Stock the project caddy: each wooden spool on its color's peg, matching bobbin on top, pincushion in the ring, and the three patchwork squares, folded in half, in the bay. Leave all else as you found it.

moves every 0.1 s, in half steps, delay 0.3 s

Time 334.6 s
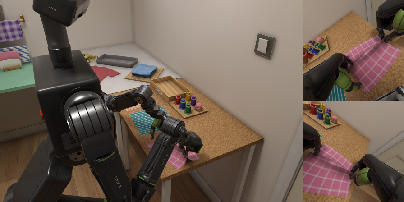C532 R533666430492599511585501552000t516539624i517553625m506545563r490543556l478542551e478661362 L506669461488597478410479461042t515492625i515413626m506457574r490460566l479461559e436654502

L505506502506496487500
L505508502508496488500
L504510502507496490500
L502510501505498489500
L502512501503498493500
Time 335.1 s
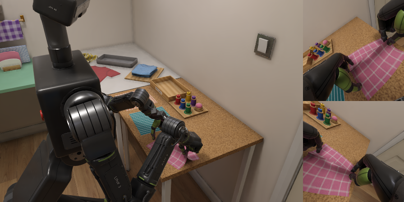C532 R533666431492599511585501552000t516539624i517553625m506545563r490543556l478542551e478661362 L509671462499599484410492457043t515493624i515413626m506457574r490460566l479461559e433655502

L501510503502498495500
hold
L498500499
hold
hold
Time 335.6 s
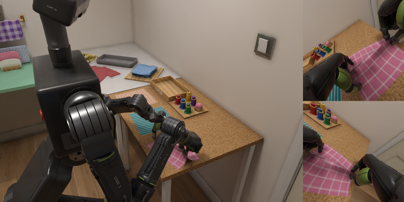C532 R533666430492599511585501552000t516539624i517553625m506545563r490543556l478542551e478661362 L510674462507599488411500455043t515493624i515413626m506457574r490460566l479461559e430655502

hold
L498502499
L498506499
L500506500
L500506500
L498508499
hold
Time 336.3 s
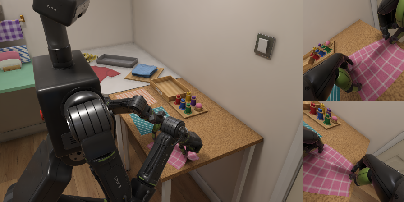C532 R533666430492599511585501552000t516539624i517553625m506545563r490543556l478542551e478661362 L510675462507599488411501455043t515493624i515413626m506457574r490460566l479461559e430656502

L498506499
hold
hold
Lt500499501
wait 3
Lt501497500i501504500
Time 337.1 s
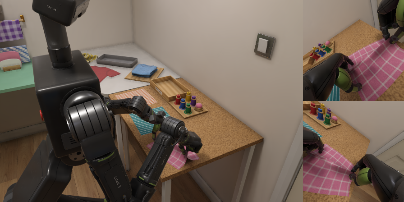C532 R532666430492599511585501552000t516539624i517553625m506545563r490543556l478542551e478661362 L510675462507599488411501455043t515493625i515413626m506457574r490460566l479461559e430656502

Lt501490500i501511500m500500498r500499498l500499498
Lt501482499i501518499m500500497r500500497l501500497
Lt501481498i501517498m500500497l501500497
Lt501485498m500500497r500500497l501500498
Li500504499m500500497r500500497l500500498
Lt500494500i500500501m500500497l500500498
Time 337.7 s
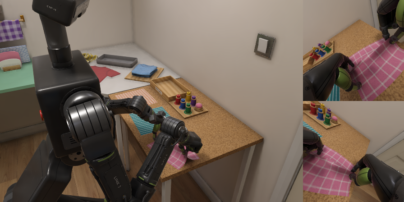C532 R532666430492599511585501552000t516539624i517553625m506545563r490543556l478542551e478661362 L510675462506599487411500455028t515486625i516428625m506456571r490460563l479461557e430656502

Lt499497500i499499501m500500497r500500497l500500498
Lr499499498l500499499
Lr499498499
Li500498500m500500502r499499501l500500501
Lm500500503r500500503l500500502
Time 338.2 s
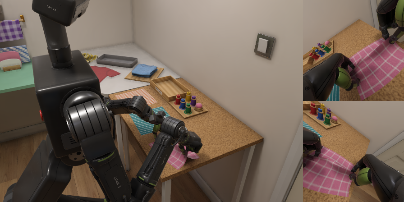C532 R532666430492599511585501552000t516539624i517553625m506545563r490543556l478542551e478661362 L510675462506599487411500455021t516480624i515432624m506456567r490459559l479460554e430656502

Lt500498501i500498501m500500503l500501503
Li500498501m500500503r500500503
Lr500500502
Li499500500m500500502l501500501
Lr500500501
L501506503498500505500m500500501l501500501
L503504503493500515500t499497499r500500501l500500501
L503502503493500516500m500500501
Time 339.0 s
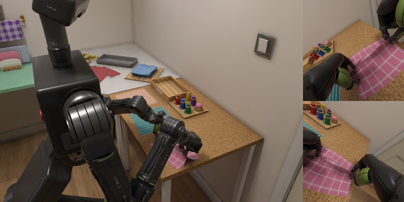C532 R532666430492599511585501552000t516539624i517553625m506545563r490543556l478542551e478661362 L510674462507599487411500455022t516480625i515430625m506457571r490459563l479461557e430656502

L499502502495500511500t499503500i500494501m500500502r500500502l500500502
Lt500516500i500480500
Li500476500
Li500474499
Li500479499
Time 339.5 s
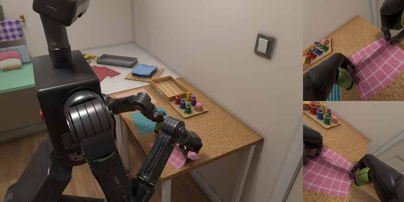C532 R533666430492599511585501552000t516539624i517553625m506545563r490543556l478542551e478661362 L511674462498599483411490455020t515479624i515430625m507457573r490459565l479461559e433655501

Li500483498
Lr500501500
Li500492499
Li499496500
Lt500490500i499511501
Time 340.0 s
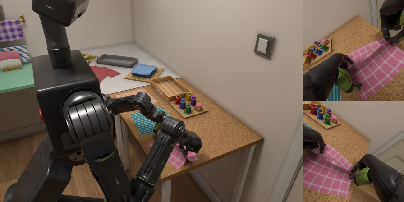C532 R532666430492599511585501552000t516539624i517553625m506545563r490543556l478542551e478661362 L510674462499599483411491455047t515493624i516407625m507457574r490459566l479461560e433655501

L500506504t500488500i499515501
L502506505t500488500
L499506502500500504500t500491500i500514500
Lt500492500i500513500
L496506500t500493500i500501500
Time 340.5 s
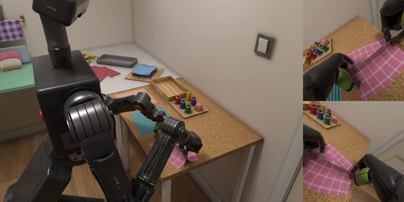C532 R533666430492599511585501552000t516539624i517553625m506545563r490543556l478542551e478661362 L511674462499599483411492455034t515483624i515412625m507457574r490460566l479461560e433655501

Lt500499500i500502500
Lt501495499i501511500m500500499r500500499l500500499
Lt500498500i500509500m500500501r500499500l501500500
Li500512500
Lt500499501i500512500r500500501
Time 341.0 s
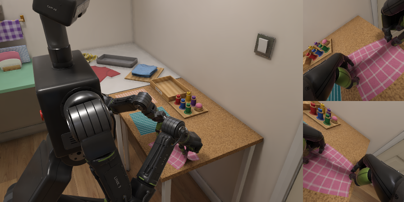C532 R533666430492599511585501552000t516539624i517553625m506545563r490543556l478542551e478661362 L511674463499599484411491455023t515475624i515418625m507457574r490460566l479461560e434655501

Lt500499500i500512500
Lt500490497i501510498m500500498r500500499l500500499
L495506498t500499500i500504500m500499500r500500499l499500500
Lt500495499i501507499m500500499l500500499
Lt501488497i502516496m500500498r500500498l500500498
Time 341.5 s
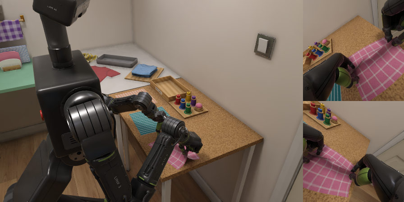C532 R533666430492599511585501552000t516539624i517553625m506545563r490543556l478542551e478661362 L512674463498599484411491455012t515471624i515432625m507457574r490460566l479461560e434655501

Lt503476491i504526490m500500497r500500497
Lt502482493i503518493m500500497l501500497
Lt500493498i501507498m500500497r500500497
Lt500497500i500502500m500500497r500500497l501499498
Lt499500501i499500501m500500497l500500498
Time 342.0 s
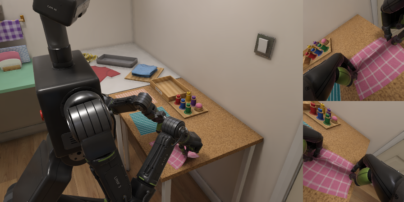C532 R533666430492599511585501552000t516539624i517553625m506545563r490543556l478542551e478661362 L511675462497599483411490455000t516460621i517445622m507456571r490460563l479461557e434655501

Lt499501501i499499501m500500497r500500497l500500498
Lt500502501i500499501m500500497r500499498l500500498
Li500498501m500499498l500499499
Lt499502501m500500501r499499500l500499500
Li499497501m500500503r499499502l500500502
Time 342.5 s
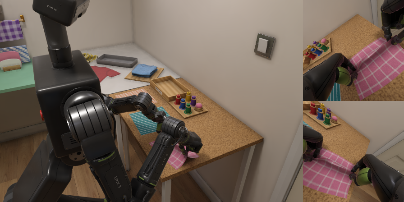C532 R533666430492599511585501552000t516539624i517553625m506545563r490543556l478542551e478661362 L511675462497599483411490455000t516461623i516444624m507456566r490460559l479460554e434655501

Lt499502501r500500503
Li499497501m499500503r500500503l501501503
L497500501502500496500t500496499i500501500m499500503r500500503
L496498500505500489500t502486495i502510496m500500501r500500501l501500500
L495498498507500485500t503477491i504519492m500500498r500499498l500499498
L496498498t503477489i504522489m500500497r500500497
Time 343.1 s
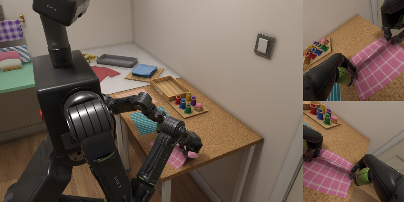C532 R533666430492599511585501552000t516539624i517553625m506545563r490543556l478542551e478661362 L511675462497599483411490455000t515464624i516444624m506456569r490459562l479460556e433655501

L498498499502500496500i504521490m500500497l500500498
Li504521490m500500497r500499497l500499498
Lm500500497r500499497l500499498
Lt502477489i504522489m500500497l500499498
Lr500499498l500499498
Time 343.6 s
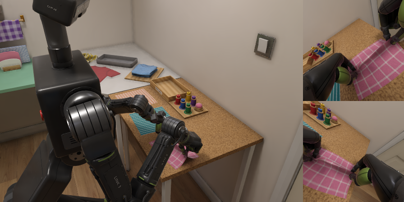C532 R533666430492599511585501552000t516539624i517553625m506545563r490543556l478542551e478661362 L511675462505599487411499455000t516460623i517445624m506456567r490459560l479460554e431656502

Lm500499498
hold
hold
R498496499 L501492503500502500500
R496492498 L505484504500506500500
R495488498502502501500 L506474505501510498500
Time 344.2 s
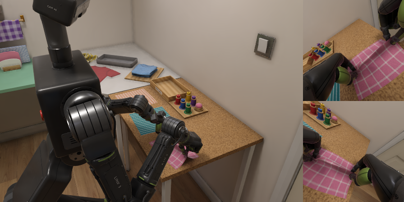C532 R533666430492599511585501552000t516539624i517553625m506545563r490543556l478542551e478661362 L511675462505599487411498455000t516460623i516445624m506455563r490457556l478458551e431656502

R495486498 L510468507499512497500r499500499
R493484497503502499500 L512460508498514499500
R493480497 L515454507498516499500
R496476500 L516450509499514497500
R504470506 L515450511499510497500e529478519
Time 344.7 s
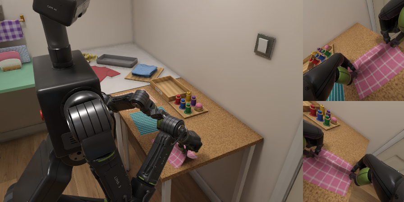C532 R532663430492599513586500551000t516539624i517553625m506545563r490543556l478542551e478661363 L513668464504599486407499463000t516460623i516445624m506455563r490457556l478458551e434653505

R512464512500498500500 L514452513
R518458514500496500500 L514454517500498500500
R520456520500494500500 L514456522500494500500
R520456524e557478525 L514458524
R517460530500498500500e559472515 L514460528500498500500
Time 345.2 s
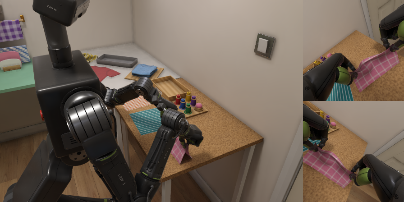C532 R534655432492599513585500552000t516539624i517553625m506545563r490543556l478542551e485659368 L518655467505599485405500470000t516460623i516445624m506455563r489457556l478458551e442648508

R515464531e549474522 L513462530
R512468527 L512468527
R507472523 L509474524
R505478518e523486517 L504480519
R503486512e520488504 L503484512
